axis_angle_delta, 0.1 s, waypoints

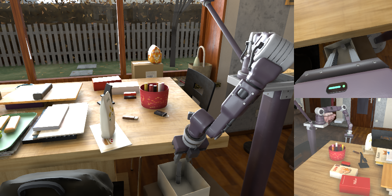R 434 83 708, 0 -45 -89, -100 0 0, 38. Camera 696 666 1211, -19 -91 -37, -98 21 -1

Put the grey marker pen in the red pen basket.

position: 0.2 -1.6 -2.5
